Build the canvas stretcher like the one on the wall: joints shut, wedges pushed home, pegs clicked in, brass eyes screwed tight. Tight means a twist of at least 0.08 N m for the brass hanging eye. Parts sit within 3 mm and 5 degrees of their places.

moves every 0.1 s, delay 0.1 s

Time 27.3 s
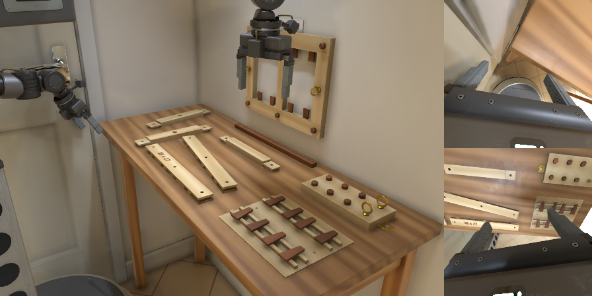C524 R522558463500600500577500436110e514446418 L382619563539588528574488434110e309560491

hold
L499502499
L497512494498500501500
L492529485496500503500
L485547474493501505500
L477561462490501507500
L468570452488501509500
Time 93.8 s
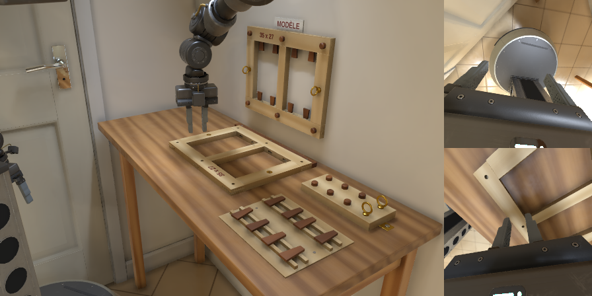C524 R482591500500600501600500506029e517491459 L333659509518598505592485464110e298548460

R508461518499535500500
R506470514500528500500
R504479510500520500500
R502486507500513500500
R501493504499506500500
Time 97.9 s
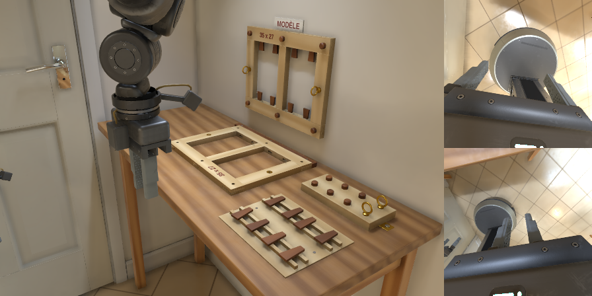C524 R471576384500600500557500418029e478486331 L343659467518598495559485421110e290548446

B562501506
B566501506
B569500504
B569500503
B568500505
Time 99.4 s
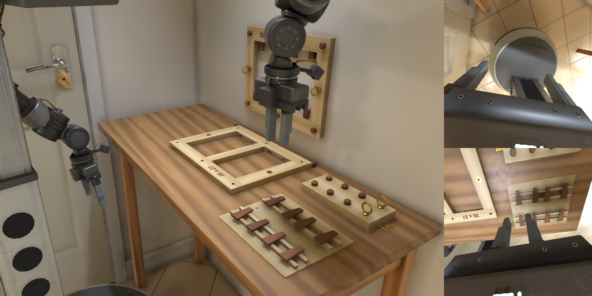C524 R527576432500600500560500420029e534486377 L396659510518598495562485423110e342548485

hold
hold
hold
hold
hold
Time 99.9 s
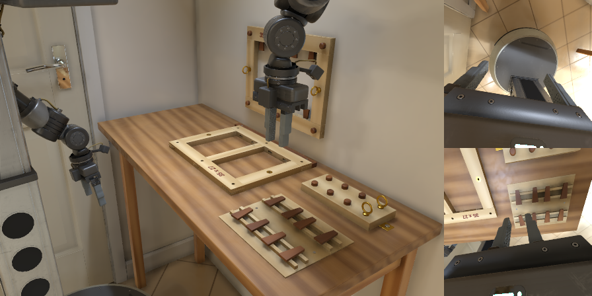C524 R527576432500600500560500420029e534486377 L396659510518598495562485423110e342548485

R500503500e500503500 L500503500e500503500
R500510500e500510500 L500510500e500510500
R500519500e500519500 L500519500e500518500
R500526500e500525500 L500526500e502524501
R500529500e500527501 L500529500e503526503
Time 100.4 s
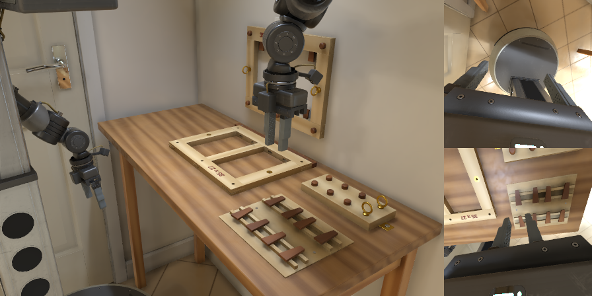C524 R527581432500600500560500420029e534492377 L396664510518598495562485423110e342554485

R500527500e500525501 L500527500e502525502
R500524500e500524500 L500524501e500524501
R500523501e500523500 L500523500e500524500
R499522500e500523500 L500523500e499523499
R500522500e500523500 L500523500e500523500
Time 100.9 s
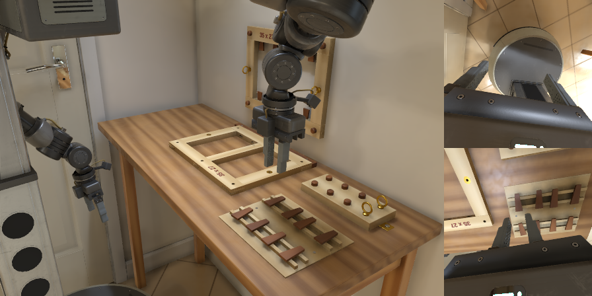C524 R527594432500600500560500420029e534503377 L396677510518598495562485423110e343566486

R500521500e500522499 L500521500e499523499
R500515500e500519499 L500515500e496519497
R500507500
hold
hold
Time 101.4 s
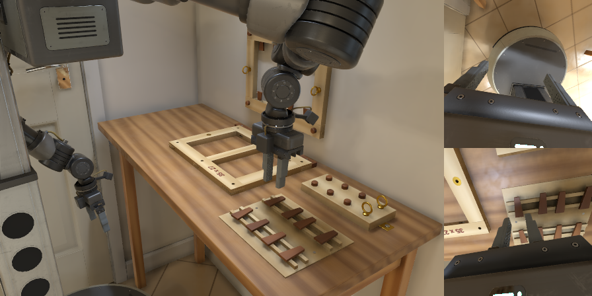C524 R527601432500600500560500420029e534510376 L396684510518598495562485423110e341573485

hold
hold
R497509498
R495518497
R494525495
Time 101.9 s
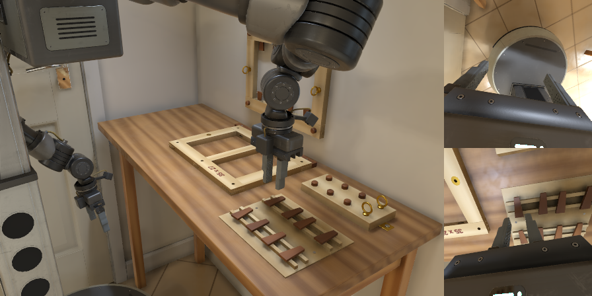C524 R526604431500600500560500420029e533512376 L396684510518598495562485423110e342573485

R495525496
R497522498
R498517499
R500509500
R500503500
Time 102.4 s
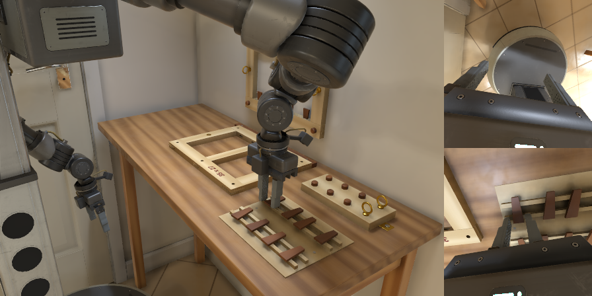C524 R525613430500600500560500420029e532517377 L396684510518598495562485423110e342573485

hold
hold
R500500500500499500491
hold
hold
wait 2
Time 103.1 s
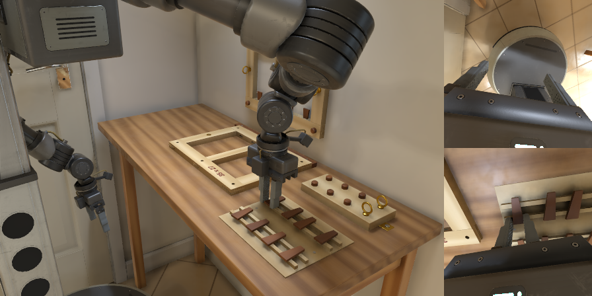C524 R525613430500600500561500421021e532517377 L396684510518598495562485423110e342573485

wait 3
R499491500
R499482504
R496479520500499500500
R492484539500497500500e515502537
R488491557500495500500e521501560
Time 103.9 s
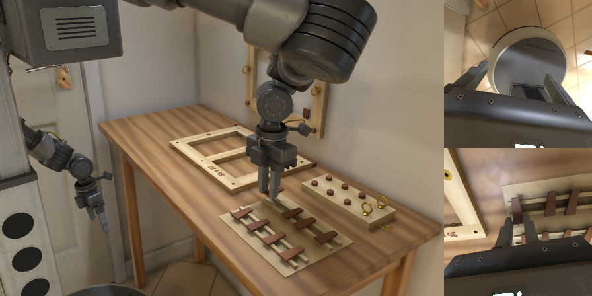C524 R523607437500600500562500422021e534516382 L396684510518598496562485423110e342573485

R487495564500495500500e521496573
R486498567500495500500e517492580
R485499566500495500500e510493578
R485499567500496500500e503493579
R485500567e496497574
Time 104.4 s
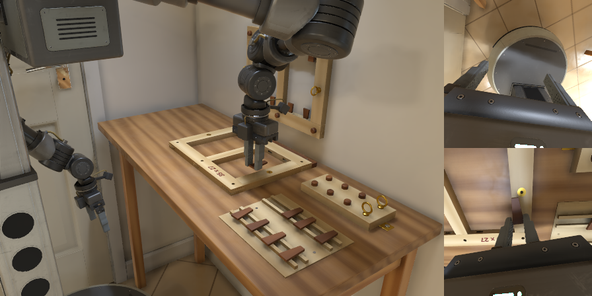C524 R517606468500600500568500427021e541513419 L396684510518598495562485423110e342573485

R486501567e490501570
R485502567e484505567
R485503567500502500500e480506564
R485504566500503500500e476505560
R486506565501505500500e472505558
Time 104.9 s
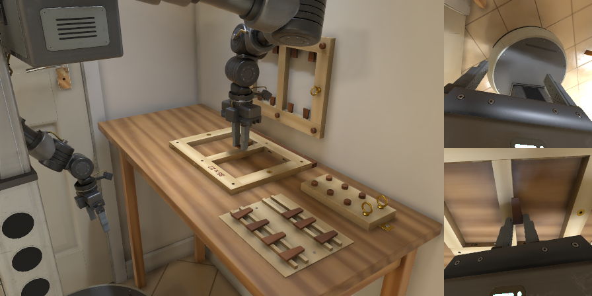C524 R510607500500600499567500426021e534515451 L396684510518598495562485423110e341573485

R486506564501505500500
R488505556500505499500
R490504547500504499500
R493503533
R495502521501502500500
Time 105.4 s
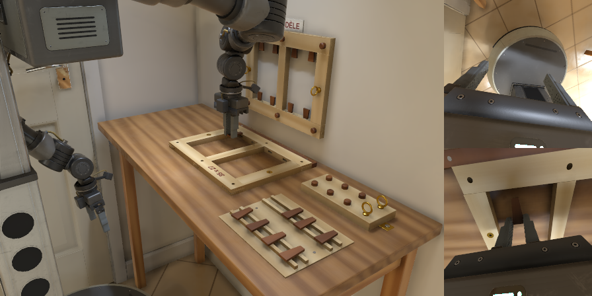C524 R505610526500600499562499421021e520516473 L396684510518598495562485423110e342573485

R498500510
R499500504
hold
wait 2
R500507500500499500496
R500514500500499500509
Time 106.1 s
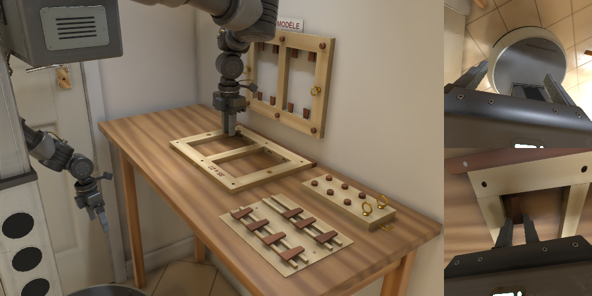C524 R504610528500600500561500421021e518517475 L396684510518598495562485423110e342573485

R500515499
R500510500
hold
R501501501
R504500502
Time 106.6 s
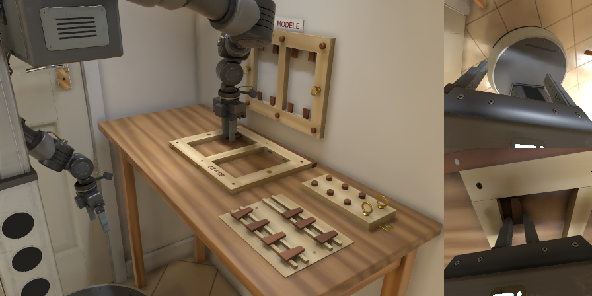C524 R504615528500600500562500421021e516519475 L396684510518598495562485423110e342573485

R507500504
R510500506
R511499507
R511499507
R509499506
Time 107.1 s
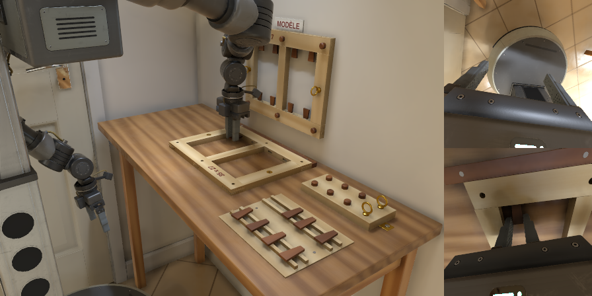C524 R508615531500600500562500421021e515519477 L396684510518598495562485423110e342573485

R506500504
hold
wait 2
R501500500500500500510
R501500500500500500507
hold
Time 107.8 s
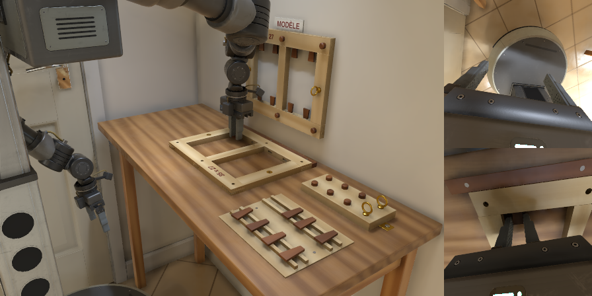C524 R510615532500600500562500421021e514518478 L396684510518598495562485423110e342573485

hold
hold
hold
R499495500
R499485500
R500478490500499500500
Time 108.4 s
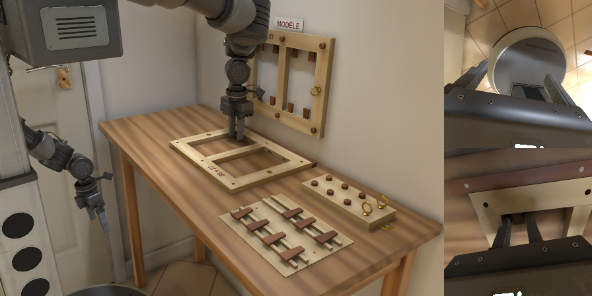C524 R510614532500600500562500421028e515517478 L396684510518598495562485423110e342573485

R499477473500497500500e529485474
R499483453500495500500e537489460
R499488440500493500500e538493450
R499493432500492500500e535499444
R498494430500492500500e531493446
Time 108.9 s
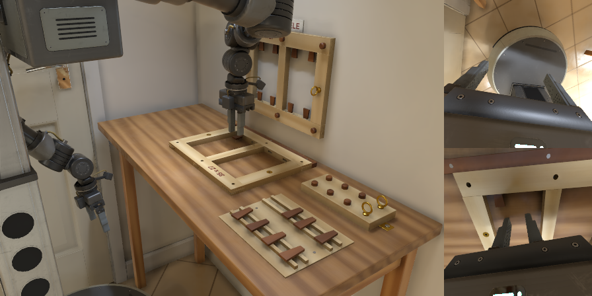C524 R510605514501600500567500426028e530513459 L396684510518598495562485423110e342573485

R497495430500493501500e527487448
R497495430499493501500e523488448
R497497429499495501500e519494444
R498498428499496500500e515498442
R498498429e512497439
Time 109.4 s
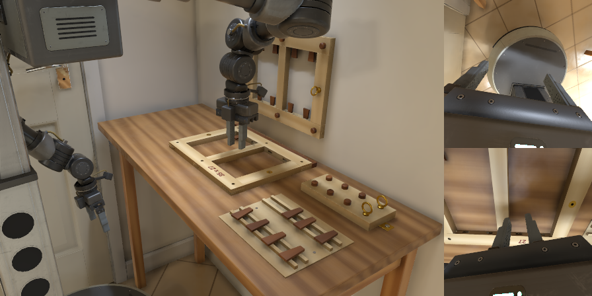C524 R508603481500600500575500434028e541509432 L396684510518598495562485423110e342573485

R498499430
R497500430
R497501430500502500500
R497501431500504500500
R498501432500504500500
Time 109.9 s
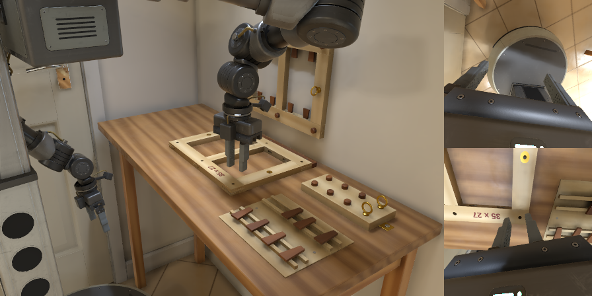C524 R507602447501600501575500433028e541508400 L396684510518598495562485423110e342573485

R498501436499504501500
R498501444499503500500
R499501458500503500500
R499501472
R500500484
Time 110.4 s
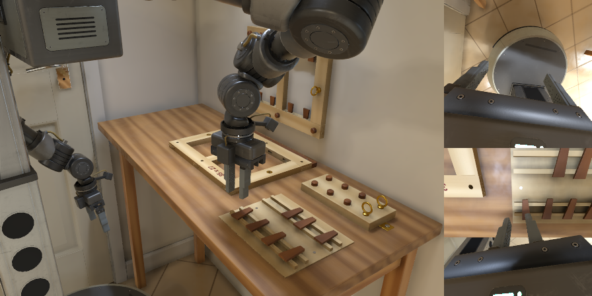C524 R506603421500600500571500429028e532505371 L396684510518598495562485423110e342573485

R500500494
hold
R500500500
hold
R500501500
R500508500
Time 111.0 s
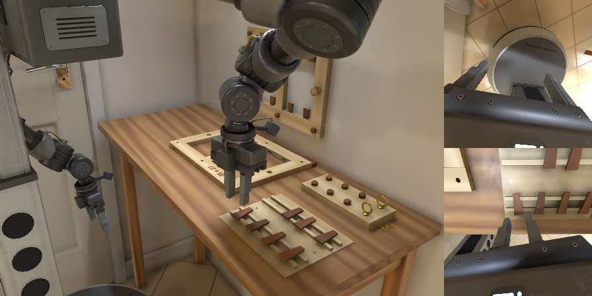C524 R506603418500600500570500429028e531504369 L396684510518598495562485423110e342573485

R500515499
R499520499
R499520499
R499518500
R500514500
